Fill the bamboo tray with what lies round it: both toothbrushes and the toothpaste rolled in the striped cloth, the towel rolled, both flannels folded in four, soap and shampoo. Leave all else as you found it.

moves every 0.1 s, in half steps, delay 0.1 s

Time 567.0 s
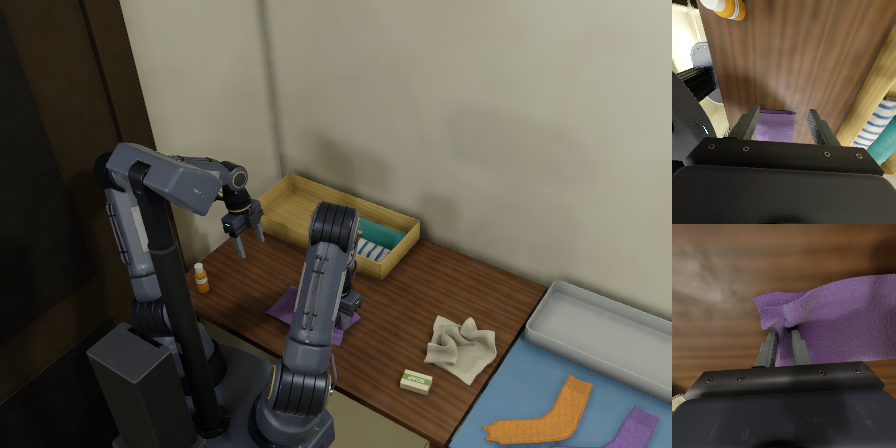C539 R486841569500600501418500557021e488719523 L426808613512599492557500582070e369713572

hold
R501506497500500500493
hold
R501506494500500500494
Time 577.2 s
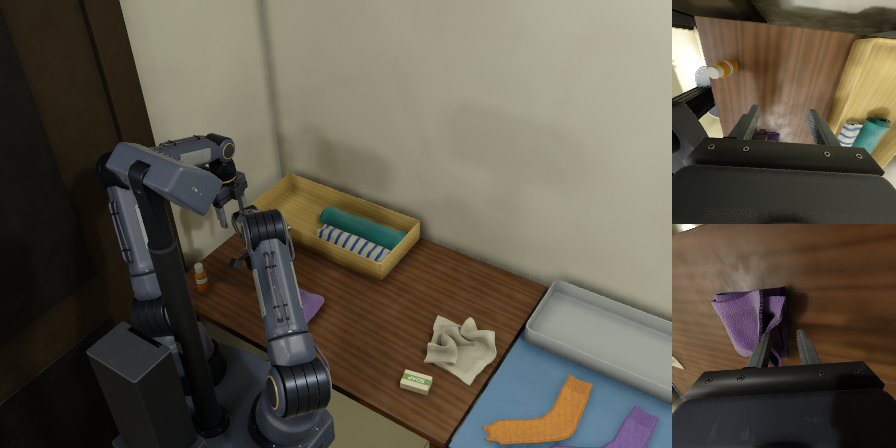C539 R443835597525595482422530554036e449738544 L413799635504600497557500582070e369715575

R482488510510500515500
R488482508510500515500
R491474504509500513500
R492468503508500512500
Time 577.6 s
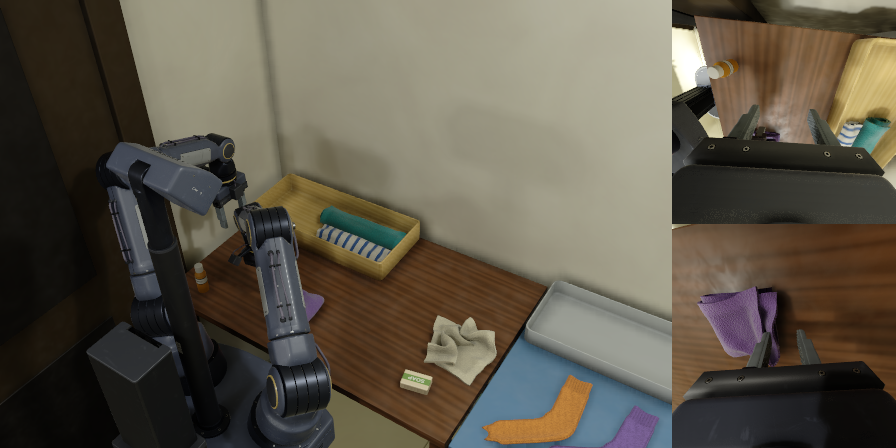C539 R439832600515598489419519556036e452735543 L413799635504600497557500582070e369715575

R494464502507500510500
R497466499506500508503
R503466498505498507500
R510468490505496507500
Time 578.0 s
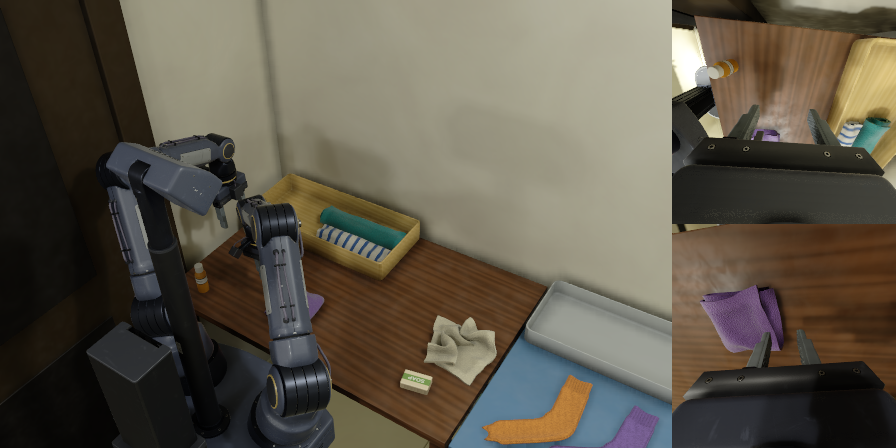C539 R438826600508599494418511557036e456730539 L413799635504600497557500582070e369715575

R522466482503494505500
R532466476503492505500
R542466473503488505500
R550466467503484505500
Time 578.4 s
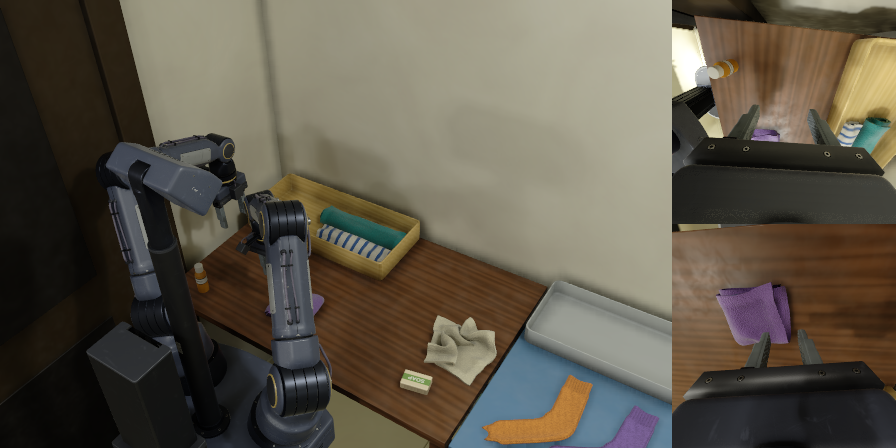C539 R443819597505600497415506552039e462724534 L413799635505600497557500582070e369715575

R556468461501482504500
R559468459501480504500
R562468457502478503500
R562470457502478503500
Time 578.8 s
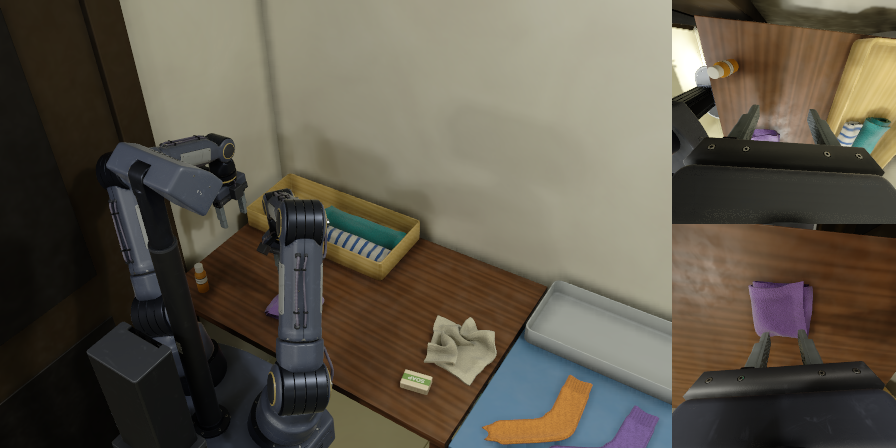C539 R455812590501600499408502540039e472717525 L413799635505600497557500582070e369715575

R562474457501478502500
R564476458501478502500
R559480462500478500500
R555482464500476500500
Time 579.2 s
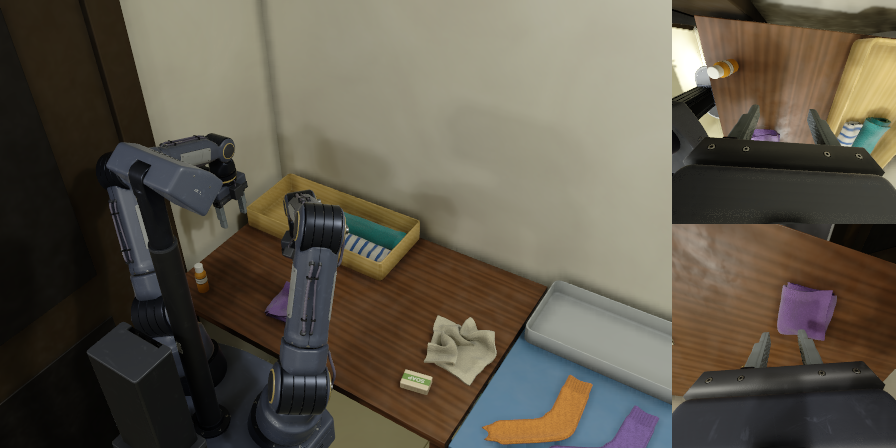C539 R468807581500600500403500525039e482712514 L413799635505600497557500582070e369715575

R551486465500476500500
R551488465498474501500
R553490464498470501500
R557490463498466501500
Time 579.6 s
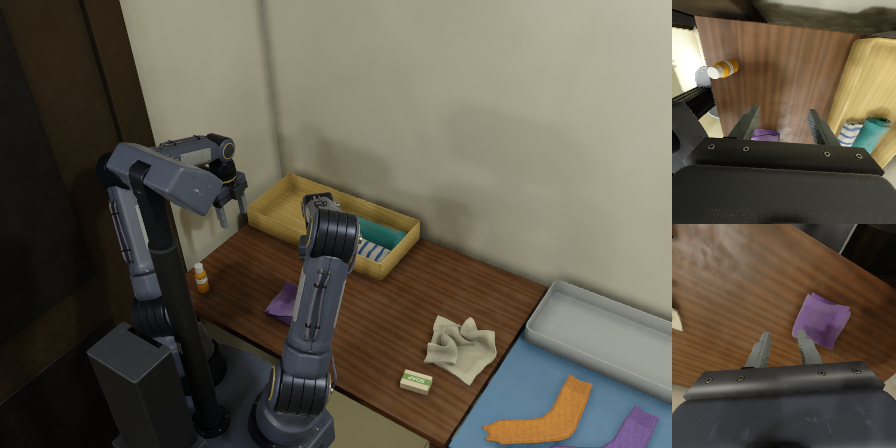C539 R479804575499600500400499507039e488710506 L413799635505600497557500582070e368715575

R557490463498464501500
R557490463498460501500
R555492464498460501500
R557492463498460501500
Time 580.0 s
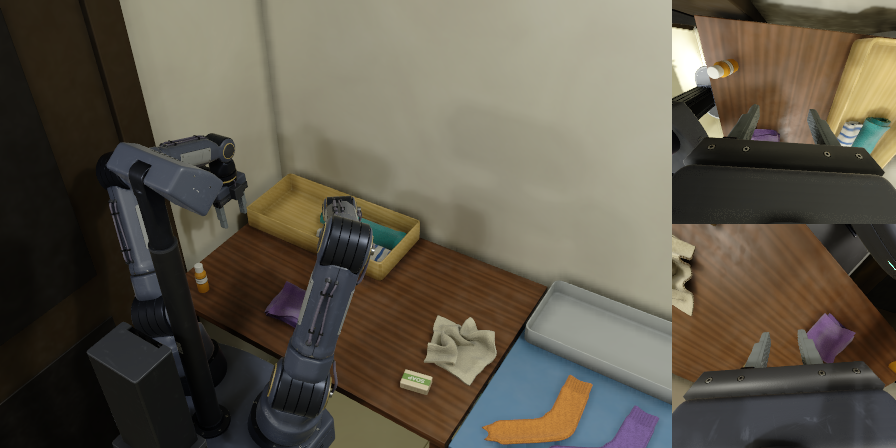C539 R491803567498600499402498480039e494710499 L413799635504600497557500582070e369715575

R555492464498462501500
R549492466498462501500
R546494468498464501500
R541494472499468503500
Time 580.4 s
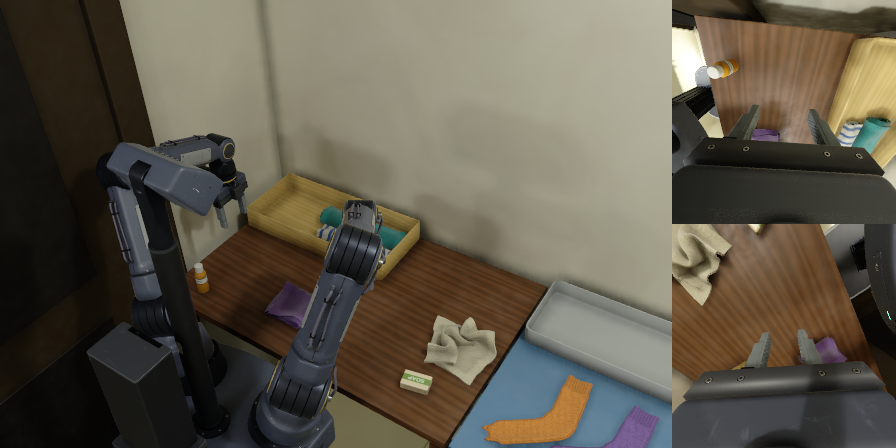C539 R502801561498600497411497454039e498709492 L413799635504600497557500582070e369715575

R537496477499472503500
R531496481498476501500
R520496486500484500500
R512498489500490500500
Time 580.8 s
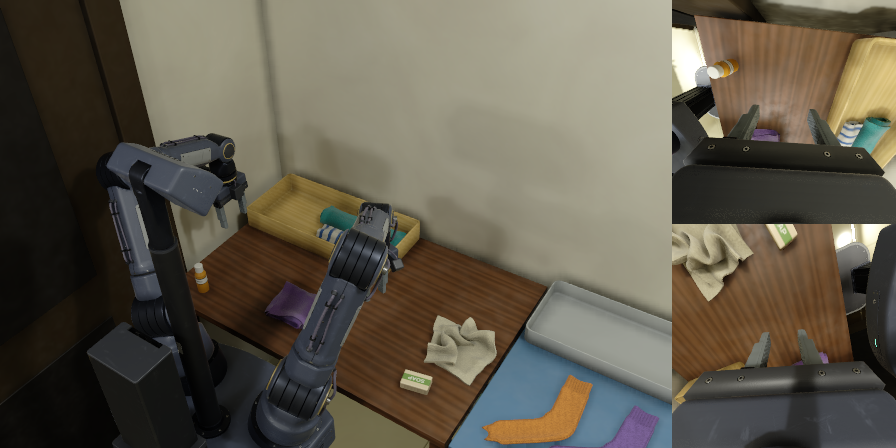C539 R509801556497600496422495438039e500710488 L413799635504600497557500582070e369715575

hold
hold
hold
R499498498
hold
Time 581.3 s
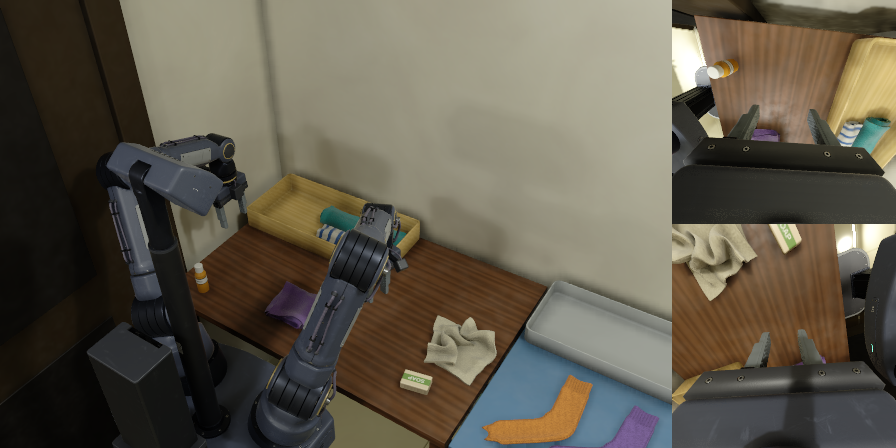C539 R510801556497600496423495436039e500710487 L413799635504600497557500582070e369715575

R499498498
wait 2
L503502493500500500508
L508504487
L517508479501500502500
L524510471
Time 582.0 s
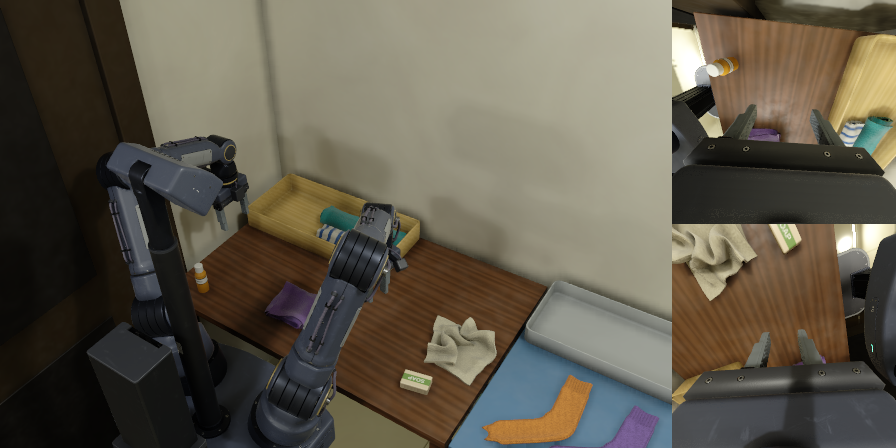C539 R510800556497600496423495436039e500710487 L414800634504600497557500582078e369715575

L531516464503500501500
L537520455
L542524449501500502500
L547526445
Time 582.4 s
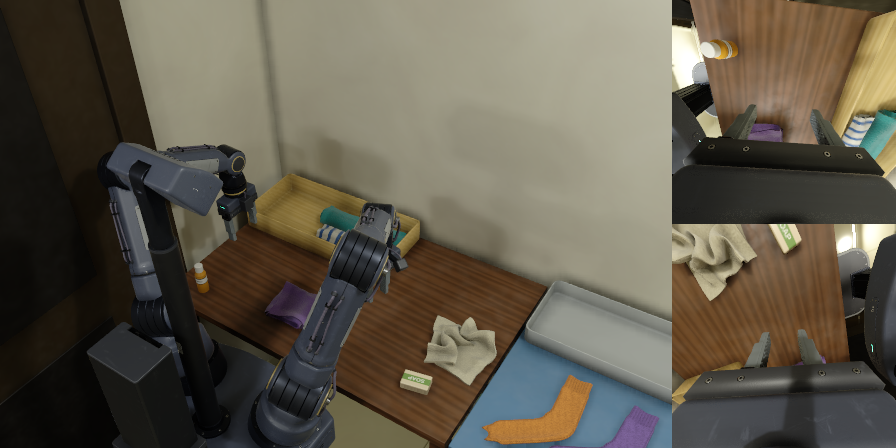C539 R510800556497600496423495436039e500710487 L421804626504600498557499582078e370714574

L549528444501500502500
L549528441501500502500
L550530439501500502500
L550532439501498502500
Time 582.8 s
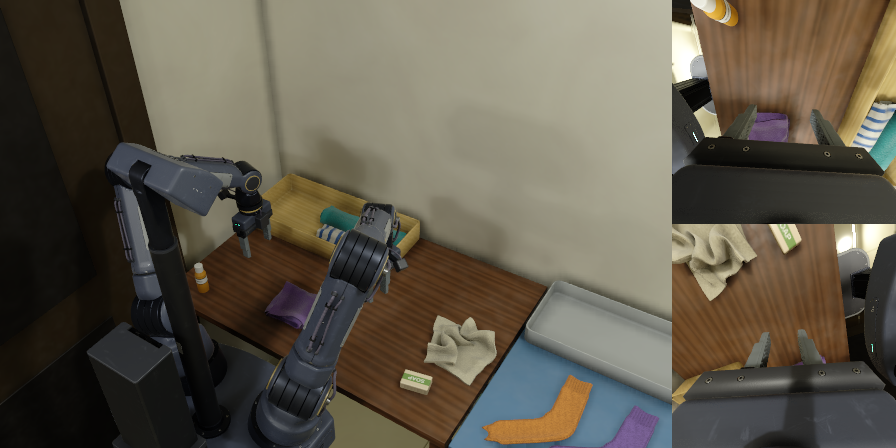C539 R510800556497600496423495436039e500710487 L432810614502600499557500582078e374713575

L549534441501500502500
L547532445501500502500
L544532448
L540530453
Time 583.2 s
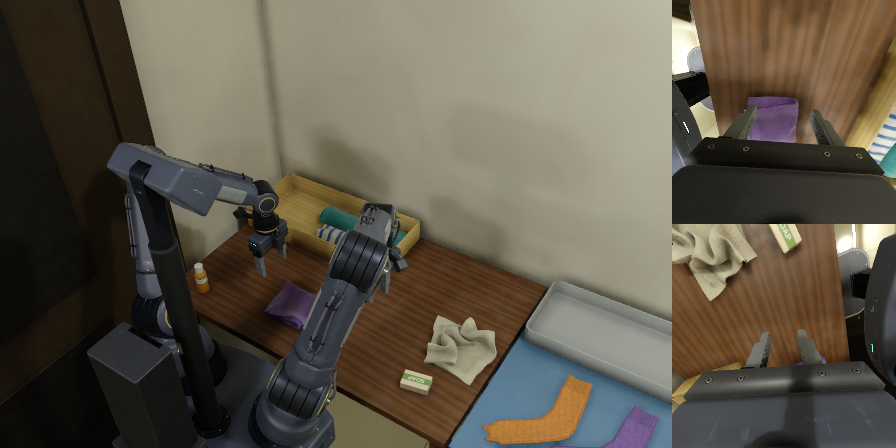C539 R510800556497600496423495436039e500710487 L442817603500600500556500583078e381714578

L534530457500500500500
L528526466
L522526472
L519526475
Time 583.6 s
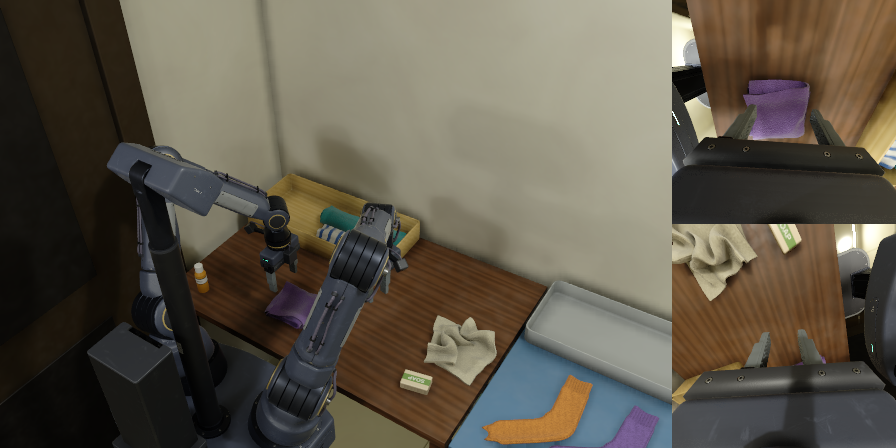C539 R510800556497600496423495436039e500710487 L449823595500600500556500583078e388716580

L517526476
L515526480
L514526481
L511526485
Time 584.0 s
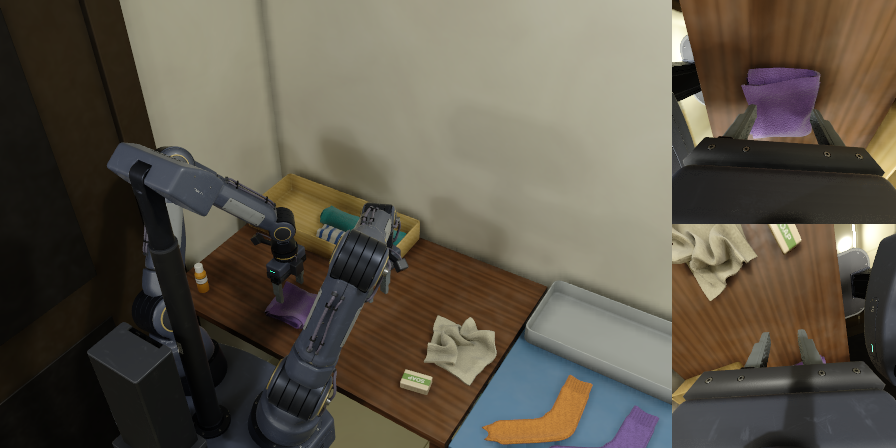C539 R510800556497600496423495436039e500710487 L453829591500600500556500583078e394718582

L510524486
L506522491
L503524493
L501524497
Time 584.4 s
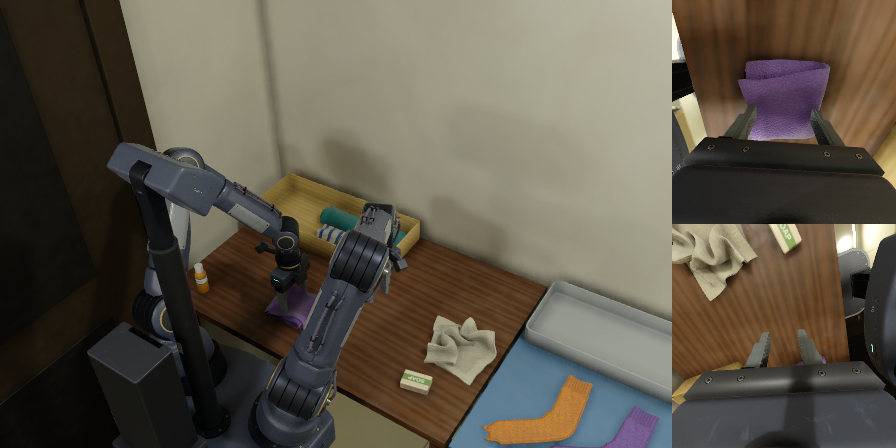C539 R510800556497600496423495436039e500710487 L455834588500600500556500583078e399720584

L499520498
L499514498
L499506498
L499502498
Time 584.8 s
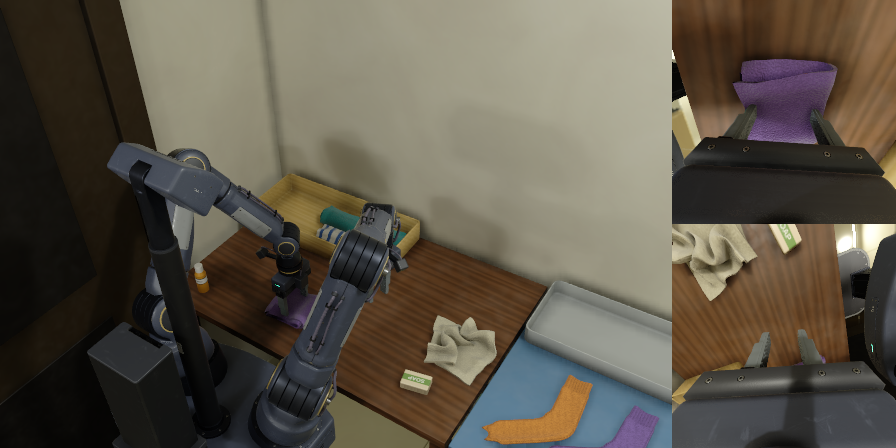C539 R510800556497600496423495436039e500710487 L455838588500600500556500583078e402722585

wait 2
L499502498
L499504498
hold
L499504498
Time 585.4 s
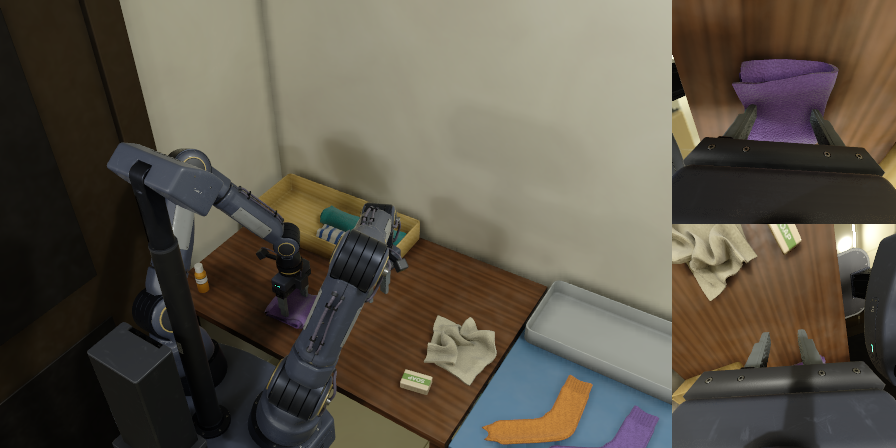C539 R510800556497600496423495436039e500710487 L455839588500600500556500583078e402722585

hold
L499504498
L499504498500500500496
hold
L499504498
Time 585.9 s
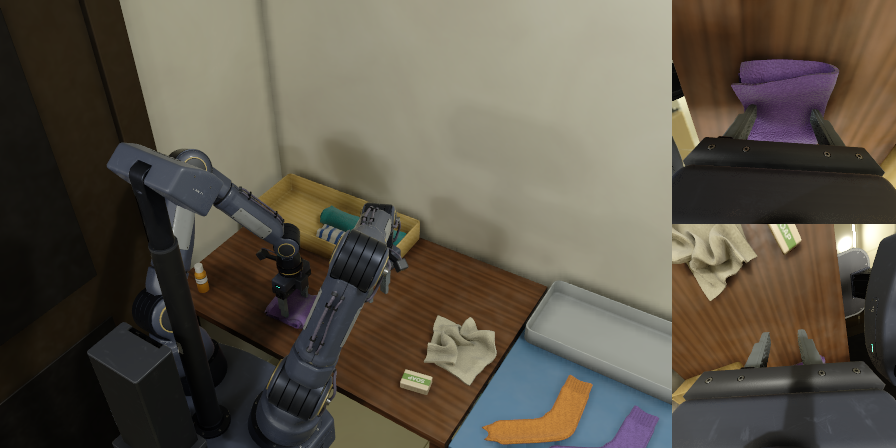C539 R510800556497600496423495436039e500710487 L455839588500600500556500583078e403722585

L499506498500500500497
hold
hold
L497504499500500500496
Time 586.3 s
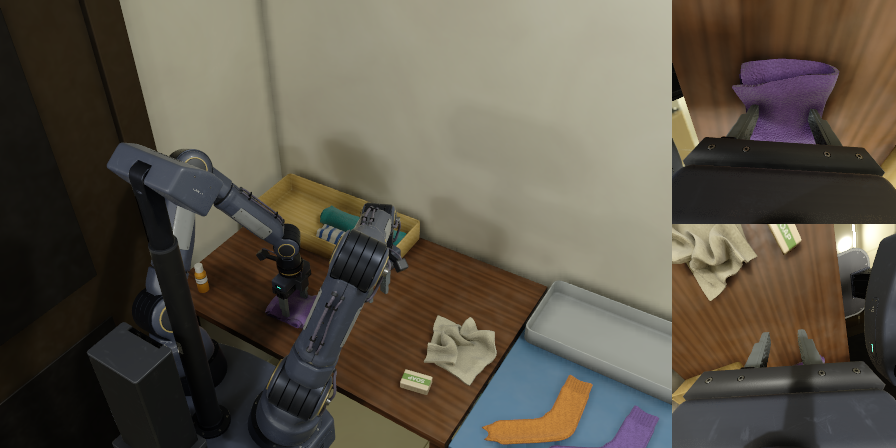C539 R510800556497600496423495436039e500710487 L455839588500600500556500583072e403722586

hold
L497506499500500500497
hold
hold
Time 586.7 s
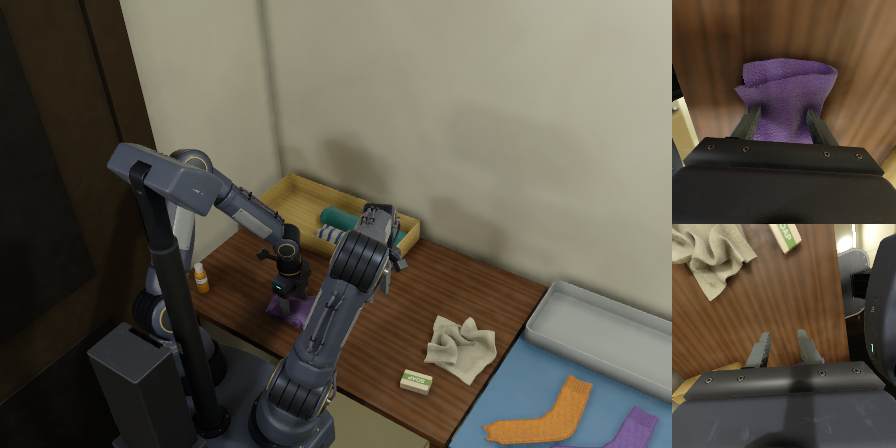C539 R510800556497600496423495436039e500710487 L455839588500600500556499583066e403722586

hold
L497504499500500500496
hold
L497506499501500502497
hold
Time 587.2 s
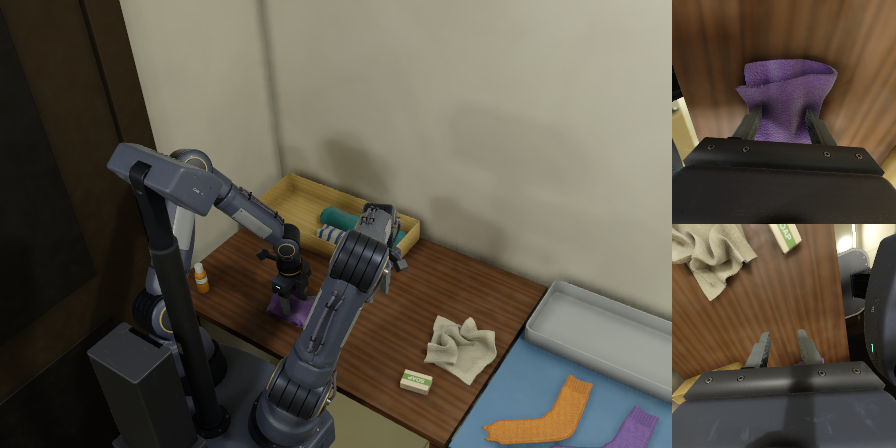C539 R510800556497600496423495436039e500710487 L455839588501600500557499582063e403722586

hold
hold
L497506499500500500496
hold
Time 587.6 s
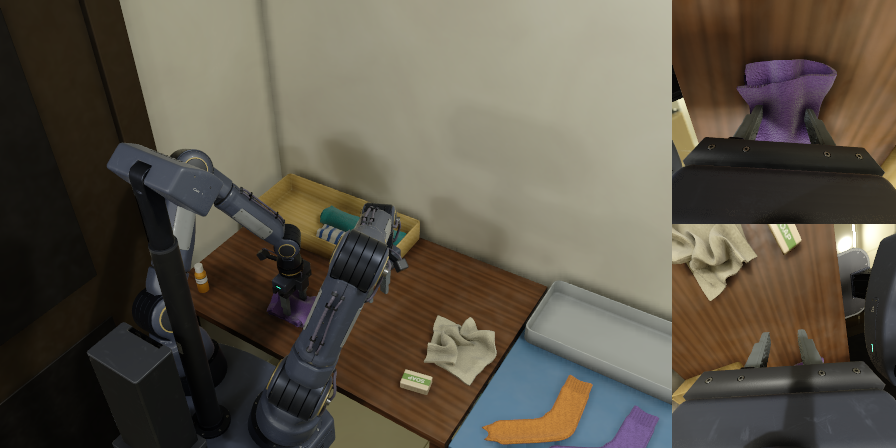C539 R510800556497600496423495436039e500710487 L455840588500600501557499582060e403722585

L496506498500500500496
hold
hold
hold
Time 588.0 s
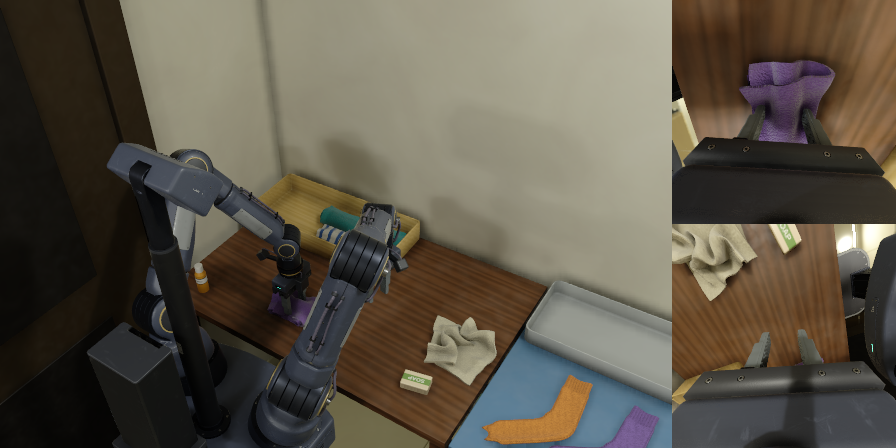C539 R510800556497600496423495436039e500710487 L455840588500600501557499582054e403722585

L497504499500500500496
hold
L497506499498498501497
hold
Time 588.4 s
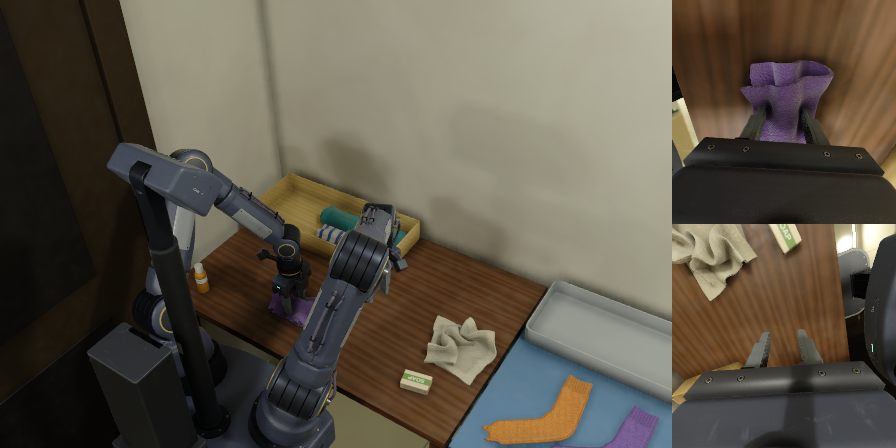C539 R510800556497600496423495436039e500710487 L455839588500600501557499582048e403722585

L498506497500500500500
hold
L497506499500500500496
hold
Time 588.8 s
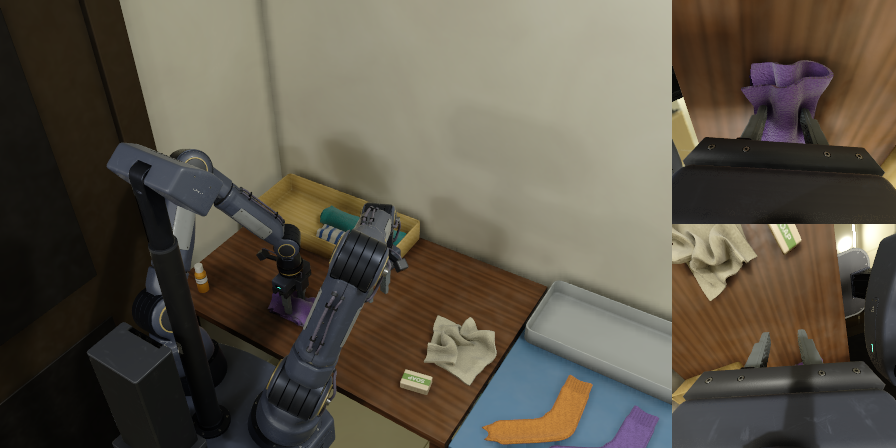C539 R510800556497600496423495436039e500710487 L455840588500600501557499582045e403722586

L497506499500500500497
hold
hold
hold
L496504498500500500496
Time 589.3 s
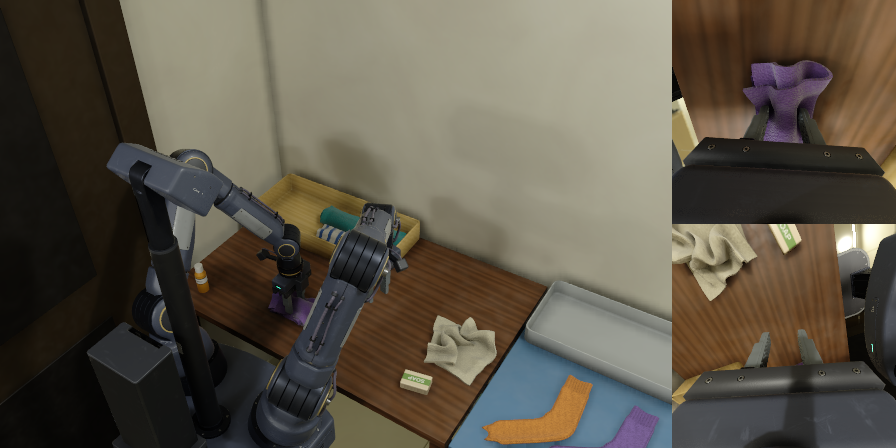C539 R510800556497600496423495436039e500710487 L455840588500600500557499582043e403722586

hold
L497506499500498500496
hold
hold
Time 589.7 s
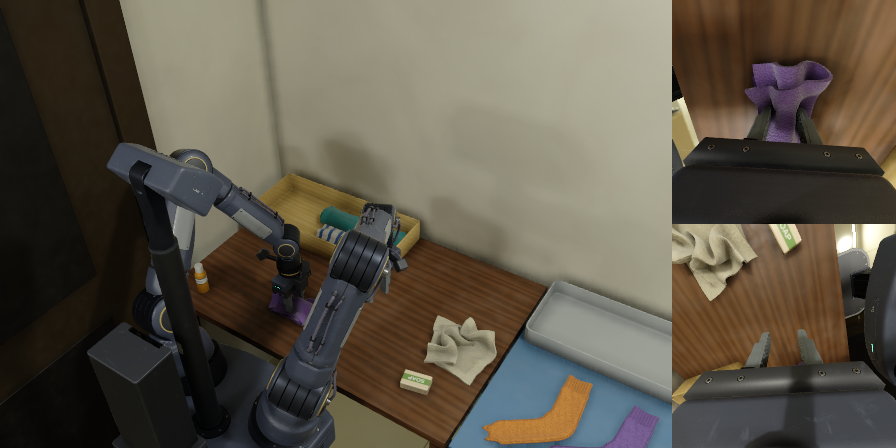C539 R510800556497600496423495436039e500710487 L455840588501600500556499583037e403722586

hold
L497506499501500502496
hold
L497506499500500500496
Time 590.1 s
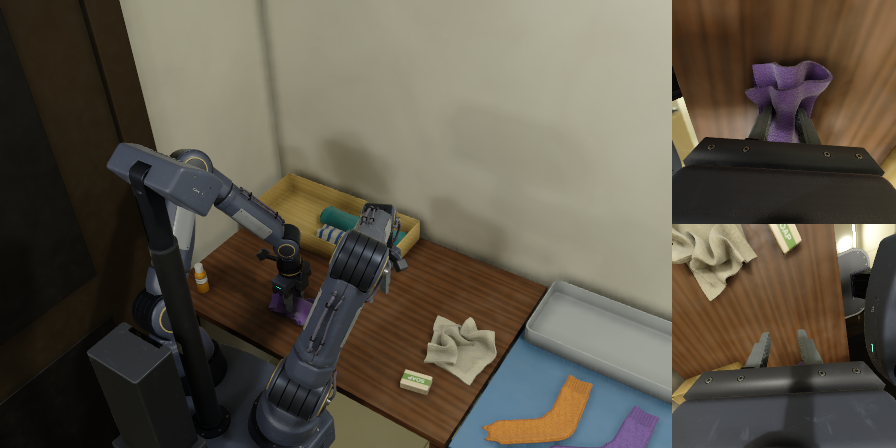C539 R510800556497600496423495436039e500710487 L455840588500600501556499583035e403722585

hold
L496506498500500500497
hold
L497506499498500501496
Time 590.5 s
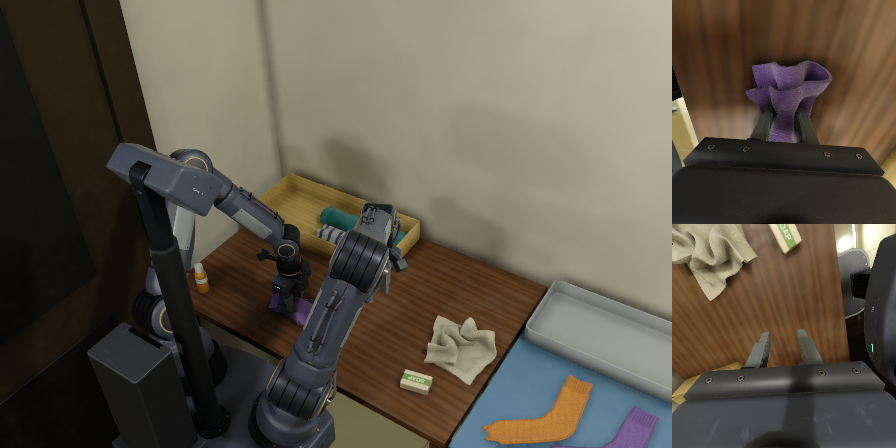C539 R510800556497600496423495436039e500710487 L455840588500600501556499583032e403722585

hold
L497506499500500500496
hold
L497506499500500500496
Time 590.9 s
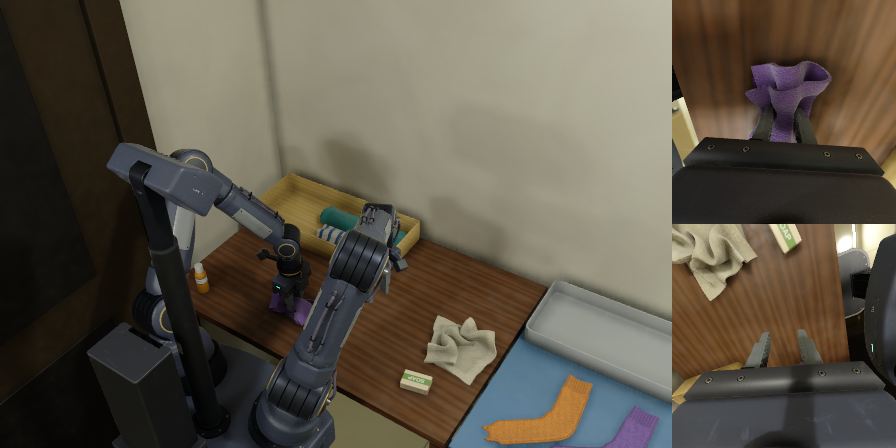C539 R510800556497600496423495436039e500710487 L455840588500600500557499583029e403722586

hold
hold
hold
L497506499501500502496
hold
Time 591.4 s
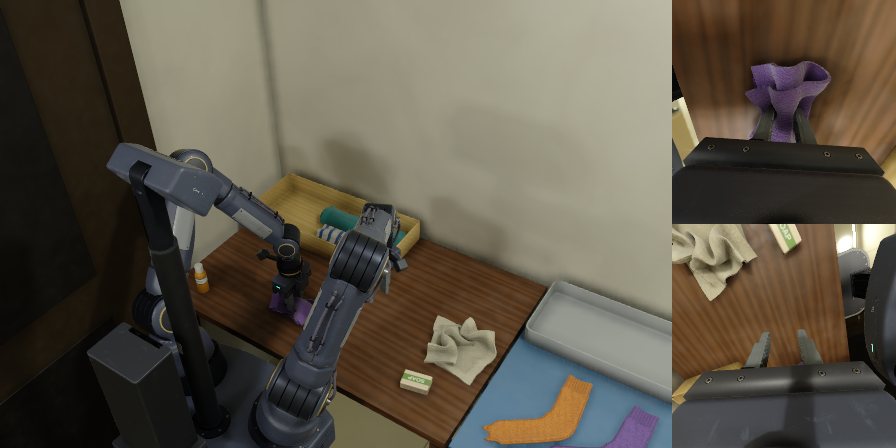C539 R510800556497600496423495436039e500710487 L455839588500600500557500582026e403722586

L496506498500500500506
hold
L497506499500500500506
hold
L497506499500498500506
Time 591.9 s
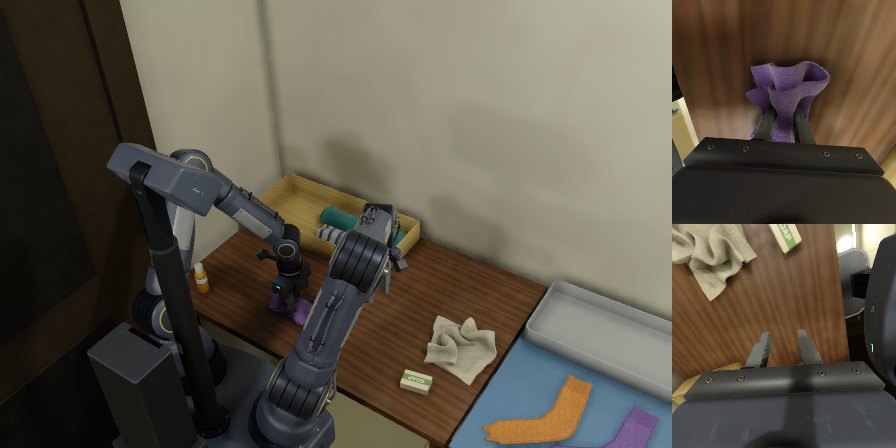C539 R510800556497600496423495436039e500710487 L455839588500600501557499582025e403722585

L497504499
L496500498
L496496498498500501506
L497490499
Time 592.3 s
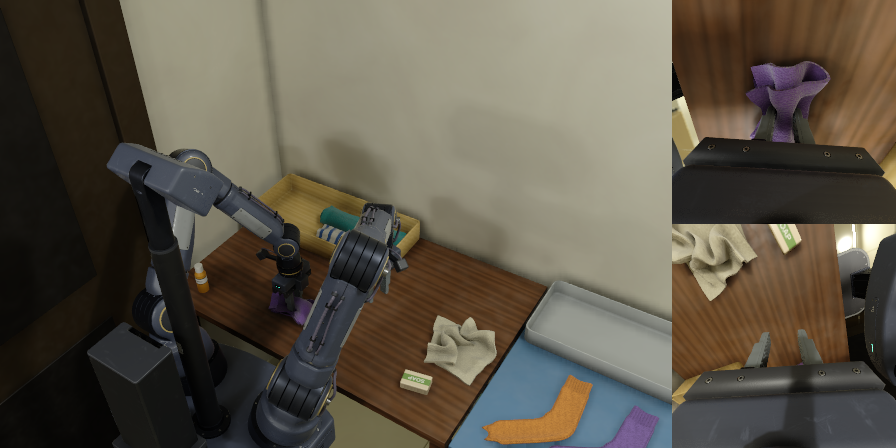C539 R510800556497600496423495436039e500710487 L455839588501600501556499583024e403722585

L496484501498500501506
L496478501
L497474502500500500506
L497470507
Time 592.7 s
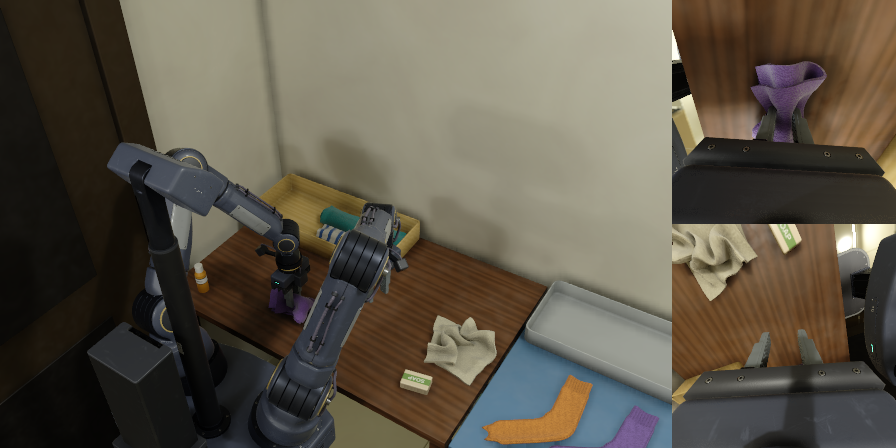C539 R510800556497600496423495436039e500710487 L454835588500600500556500583021e400721585

L494468512500500500506
L491464518
L490462521500500500506
L493464522
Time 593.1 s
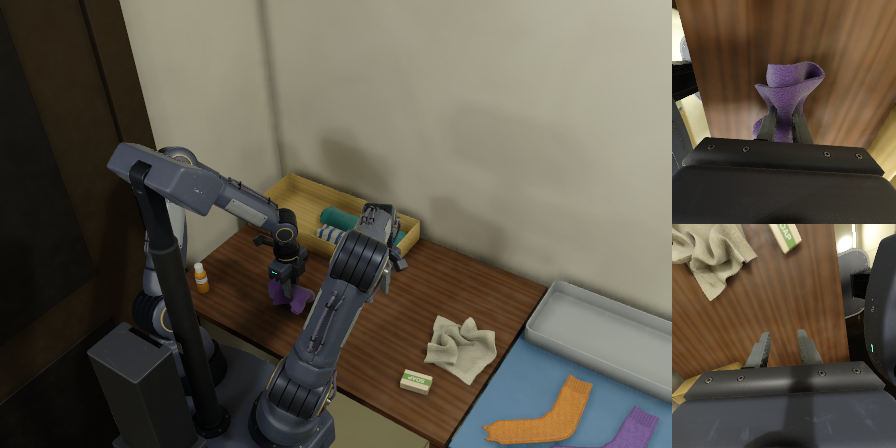C539 R510800556497600496423495436039e500710487 L453828592500600500556500583020e396719583

L494470519
L496476515
L496486508
hold
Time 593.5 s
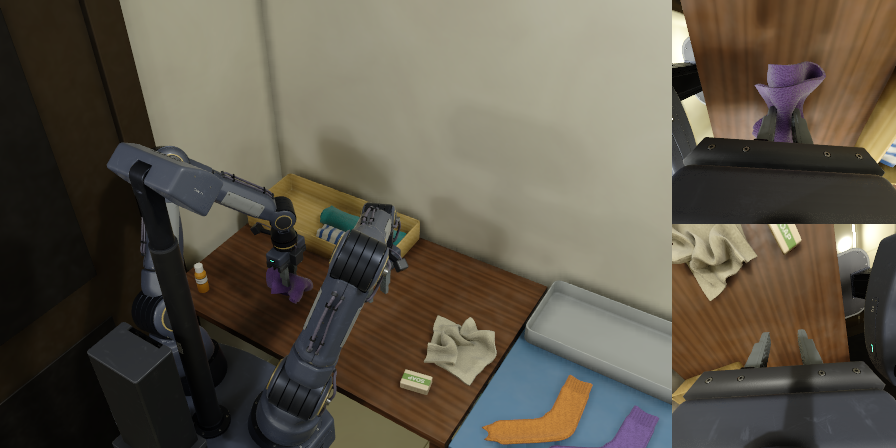C539 R510800556497600496423495436039e500710487 L452823595500600500556500583020e391717582

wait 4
L498500501
hold
hold
hold
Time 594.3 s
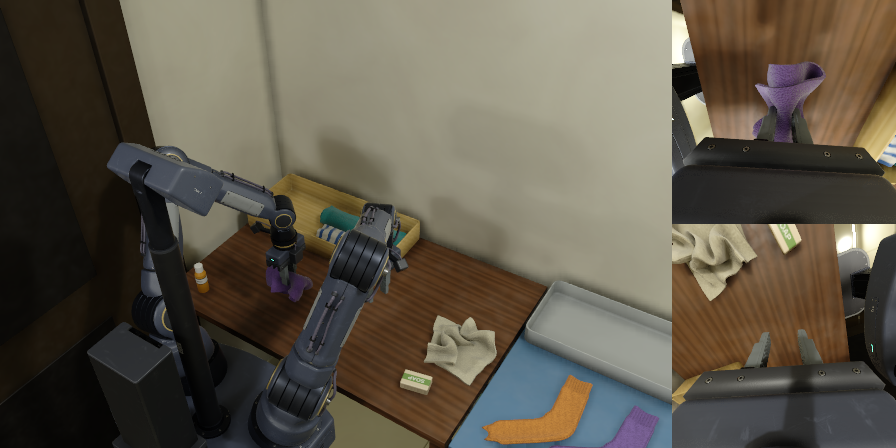C539 R510800556497600496423495436039e500710487 L452823596500600500556500583020e391717582

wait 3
L495494506
L493488517
L488480535
L484472550502502499500
L480466565
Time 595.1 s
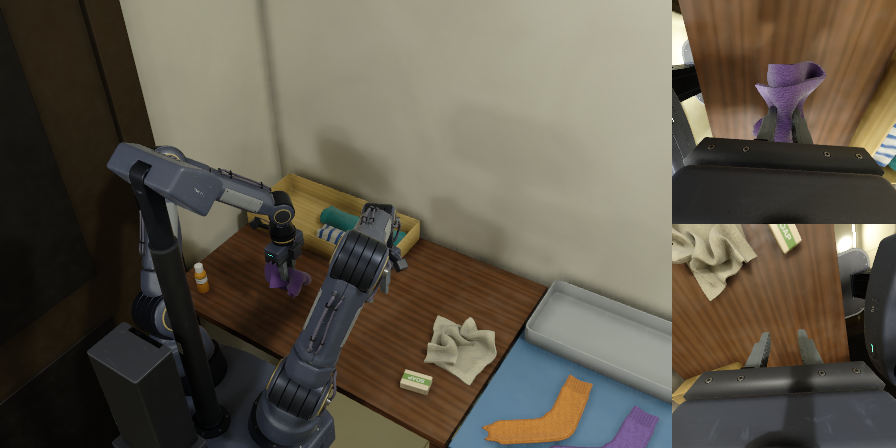C539 R510800556497600496423495436039e500710487 L451821600500600500556500583020e389717582

L476462575504500499500
L474460581
L476460588503500498500
L477464589
